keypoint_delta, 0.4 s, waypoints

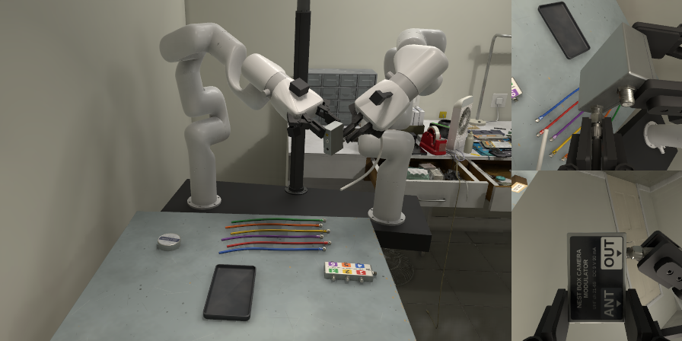R 166 293 999, 65 41 -64, 75 -22 62, 44. L 239 321 1020, -74 64 -19, -62 -56 55, 8. Camera 665, 0 38 92, 100 0 0

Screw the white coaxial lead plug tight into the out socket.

R502500500506499504492504492 L458490548578540416566500416
